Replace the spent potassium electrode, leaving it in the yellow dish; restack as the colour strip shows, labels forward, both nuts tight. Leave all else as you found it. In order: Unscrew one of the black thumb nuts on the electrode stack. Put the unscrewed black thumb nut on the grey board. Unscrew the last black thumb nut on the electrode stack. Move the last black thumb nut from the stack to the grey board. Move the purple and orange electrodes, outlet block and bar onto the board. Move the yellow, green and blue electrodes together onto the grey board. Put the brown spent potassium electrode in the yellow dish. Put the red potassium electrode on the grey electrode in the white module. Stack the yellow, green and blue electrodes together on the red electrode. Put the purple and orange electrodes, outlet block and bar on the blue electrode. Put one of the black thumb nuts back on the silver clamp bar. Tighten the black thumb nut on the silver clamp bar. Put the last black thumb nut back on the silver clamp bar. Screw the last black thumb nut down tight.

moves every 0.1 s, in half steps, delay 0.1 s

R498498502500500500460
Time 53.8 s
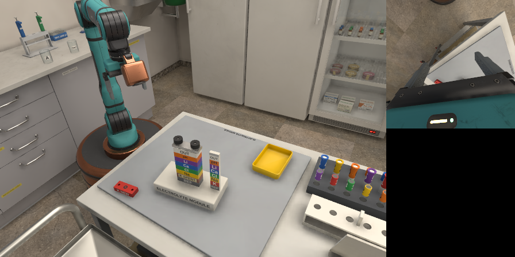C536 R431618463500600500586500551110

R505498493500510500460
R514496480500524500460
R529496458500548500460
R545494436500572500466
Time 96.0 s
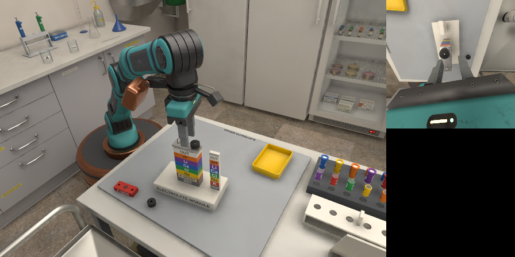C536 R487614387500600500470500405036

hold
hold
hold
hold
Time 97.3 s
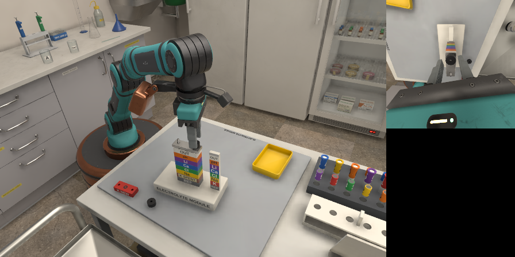C536 R491620389500600501480500402036

hold
hold
R498500502500500500464
hold
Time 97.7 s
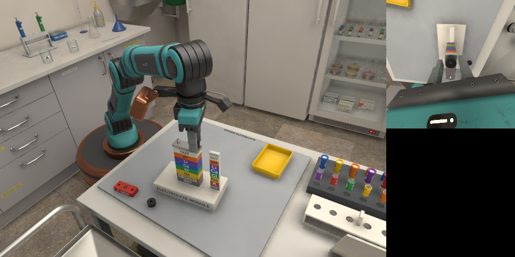C536 R491621389500600500480500402036

R498498502
hold
hold
hold
R498496502500482500500
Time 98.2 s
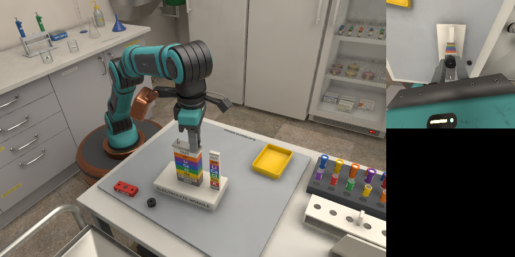C536 R491621388500600500480500402024

R498496502500460500500
R498496502500428498500
R498496502500402498500
R498496502500386498500
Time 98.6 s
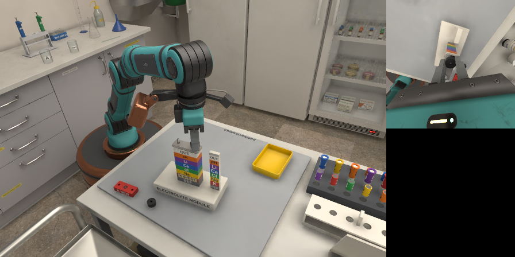C536 R491621389500600500522500402024

R498496502500380500500
R500496502500380500500
R500496502500380498500
R500496502500382498500
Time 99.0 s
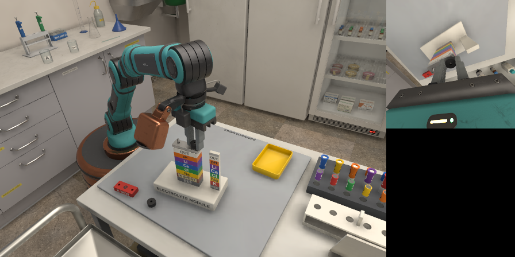C536 R490621389500600500580500439023

R500496500500382500500
R500496500500380500500
R500496500500380500500
R500496500502380500500
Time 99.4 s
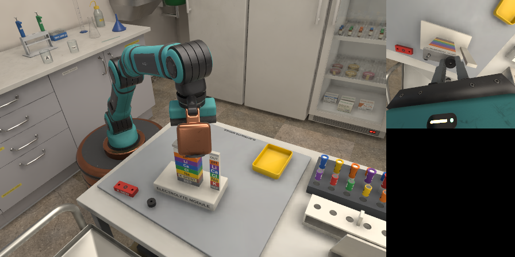C536 R490621389500600500599500515023

R500496502502382500500
R500496502500382500500
R500496502500380498500
R500496502500380498500
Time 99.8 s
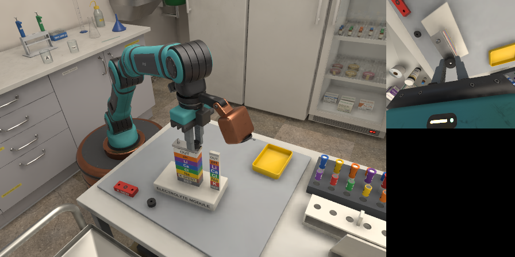C536 R490621389500600500559500581023

R500496502500380500500
R500496502500382500500
R500496502502382500500
R500496502502380500500
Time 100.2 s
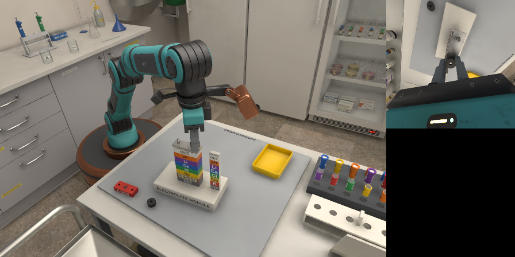C536 R490621388500600500473500596023

R500496502502380500500
R500496502502380500500
R500496502502382500500
R501496504502382500500
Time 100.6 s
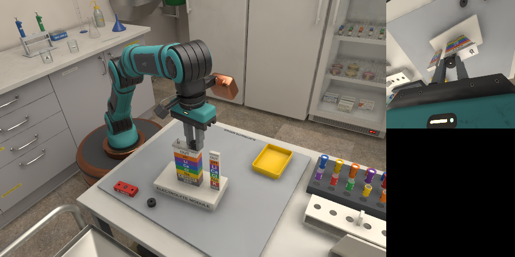C536 R490621388500600500412500548023

R501496504502388500500
R501496504502424500500
hold
hold
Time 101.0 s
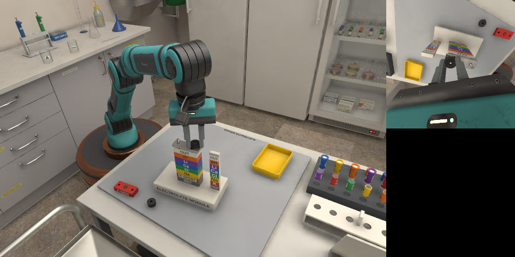C536 R490621388500600500400500497023

R500496502500500500500
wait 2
R501496504500518500510
R501496504500540500500
R498496502500572502500
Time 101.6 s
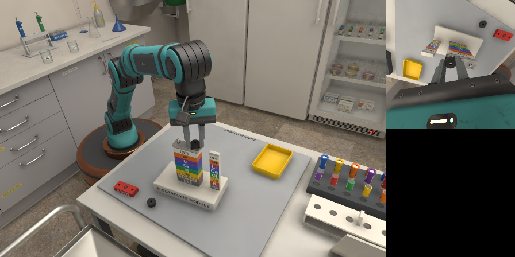C536 R491621389501600500400501503033

R498498500500598502500
R498500500500612500500
R498498502500614498500
R497496505500616498500
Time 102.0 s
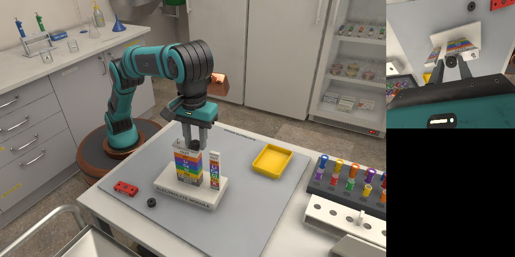C536 R491621388499600500422499562033

R498496502500616500500
R498498502500616500500
R498498500500614500500
R497496503498614500500
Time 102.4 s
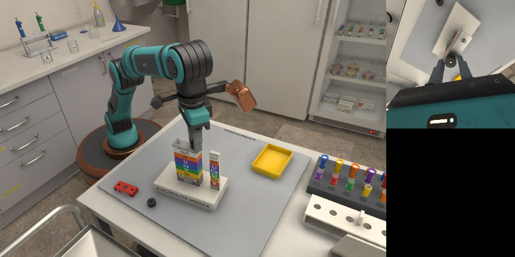C536 R491621388500600501478499598033

R498496502498616500500
R500498502498616500500
R498498502498616500500
R498498502498614500500
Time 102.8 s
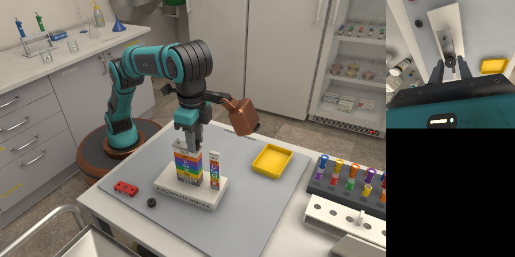C536 R491621388500600501560500580033

R498496502500614500500
R498498502500614500500
R498500502500616500500
R498498502498616500500
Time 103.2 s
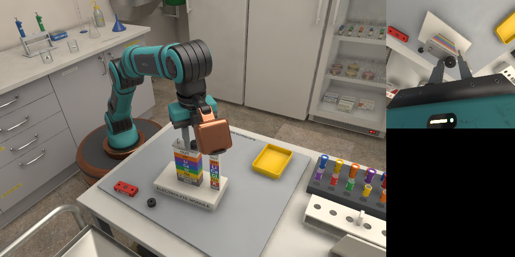C536 R491621388500600501599500516033

R498496502498616500500
R498498502500614502500
R498498502500614502500
R498498502500616500500
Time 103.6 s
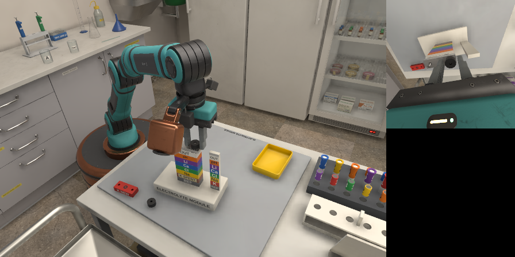C536 R490621389500600500582500442033

R498498502500616500500
R498496502500616500500
R500498500500608502500
R500498502500572502500
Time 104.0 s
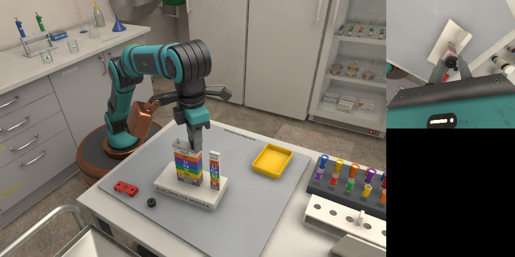C536 R491621388500600500518500402033

R498498502
R498498502500506500500
hold
R498498502
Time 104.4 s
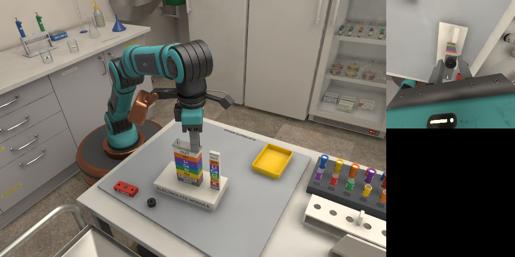C536 R491621388500600500495500400033

R498496502500490500467
R498496502500474500500
R498498502500446500500
R498498502500416500500
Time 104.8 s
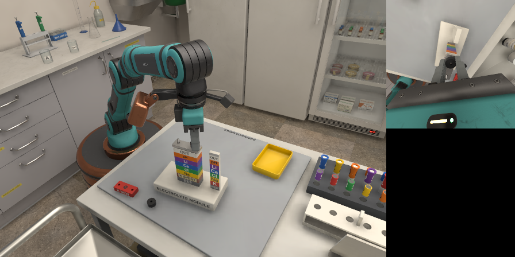C536 R491621389500600500512500401024

R498498502500394500500
R498498502500386498500
R498498500500384498500
R498498500500384500500
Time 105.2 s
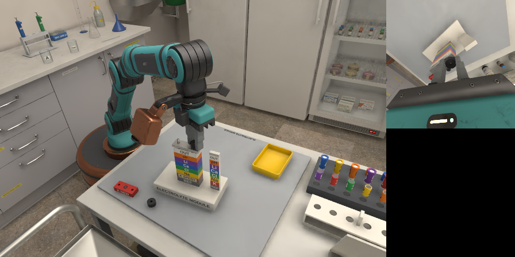C536 R491621389500600500568500427024

R498498500500384500500
R498498500500384500500
R500498500500386500500
R500498500500386500500
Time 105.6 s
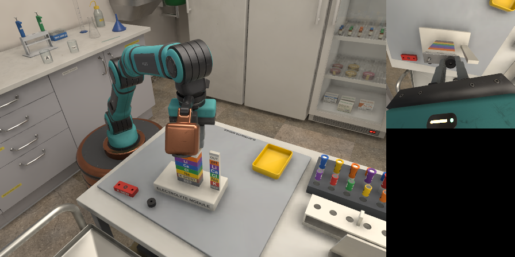C536 R490621389500600500600500505024

R500498500500384500500
R500498500500384500500
R500498500500384500500
R500498500500386500500
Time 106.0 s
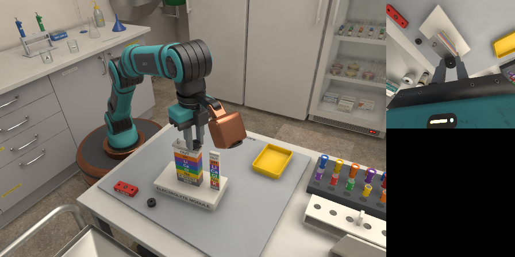C536 R490621389500600500568500574024

R500498500500384498500
R502496502500384498500
R502496502500384500500
R502496502502386500500
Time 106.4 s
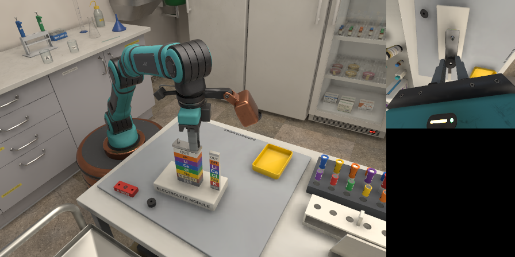C536 R490621389500600500507500600024

R502496502502386500500
R500496502502384498500
R501496504502384498500
R501496504502384500500
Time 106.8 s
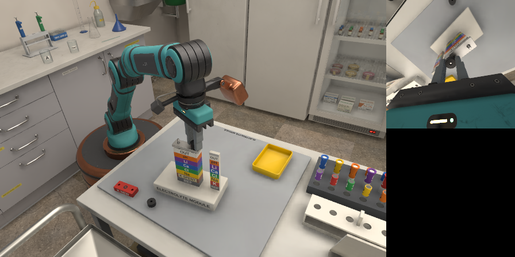C536 R490621388500600500435500576024

R501496504500386500500
R501496504500386500500
R501496504500408500500
R501496504500448500500
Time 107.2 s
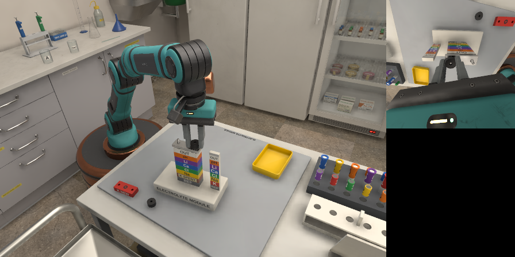C536 R490621388500600500401500511024

hold
hold
hold
R499496504500518500510
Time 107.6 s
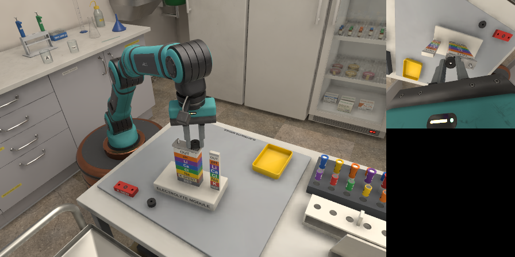C536 R490621388500600500400500496024

R499496504500540500500
R499496504500572500500
R498498502500596500500
R500500502500612500500
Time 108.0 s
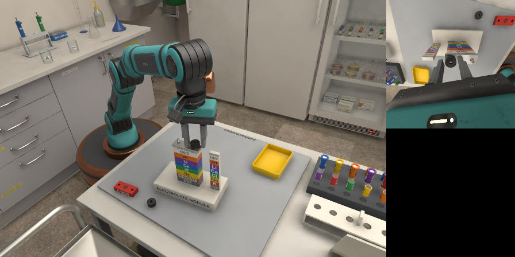C536 R491621389500600500407500537034

R498498502500616500500
R498496502500616498500
R498496502500614498500
R498496502500614498500
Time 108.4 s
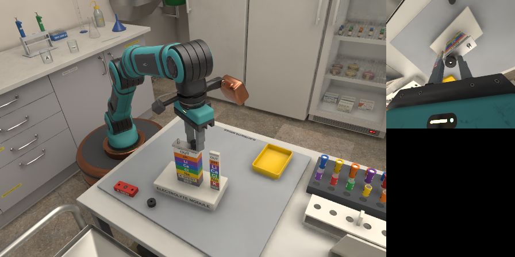C536 R491621389500600500459500591034

R498498502500614500500
R498498500498614500500
R498498502498614500500
R498498502498616500500
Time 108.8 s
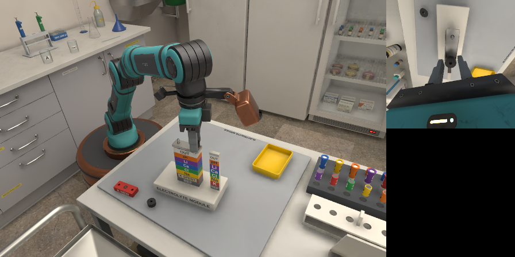C536 R491621388500600500534500594034

R498496502500616500500
R498498502500614500500
R498498502500614500500
R498496502498614500500
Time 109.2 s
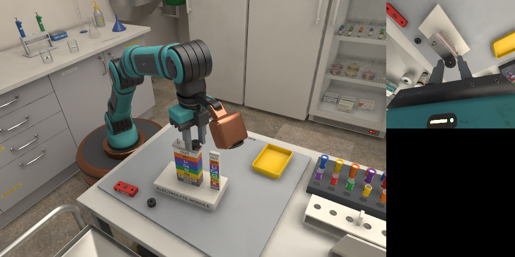C536 R491621389500600501590499544034

R498496502498616500500
R498498502500616500500
R498498502500614500500
R498498502500614502500
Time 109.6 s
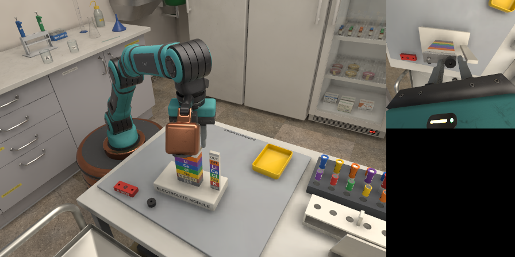C536 R491621389501600500597499478034

R498498502500614502500
R498498502500614500500
R498498502500614500500
R498498502500616500500
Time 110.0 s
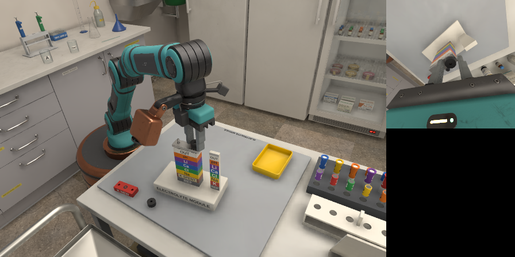C536 R490621389501600500547500412034

R500498502500608502500
R498498502500572500500
R498498502502532500500
hold
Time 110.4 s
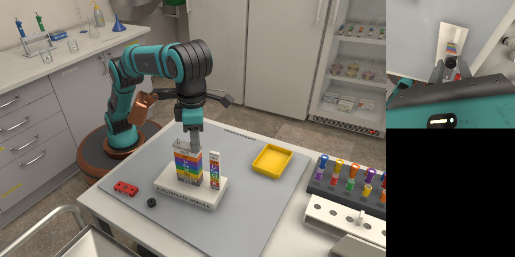C536 R491621389500600500498500400034

hold
hold
R498496502498482500467
R498496502498460500500
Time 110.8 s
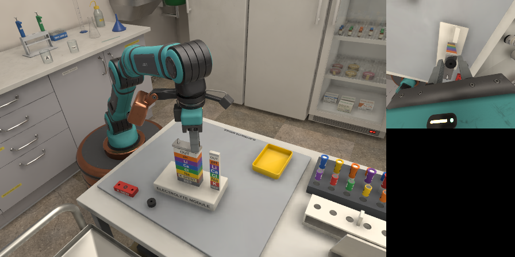C536 R491621389500600501498501400032

R498496502500428500500
R498496502500404500500
R498496502500390500500
R498496502500386500500
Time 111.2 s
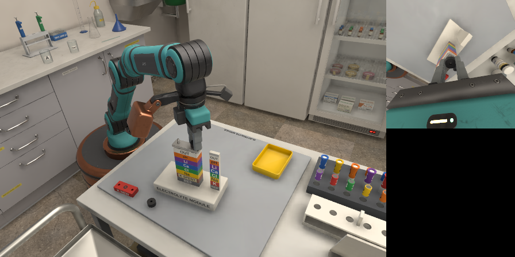C536 R491621389500600500554500416024

R498496502500384500500
R498496502500384500500
R500496502500386500500
R500496500500386500500
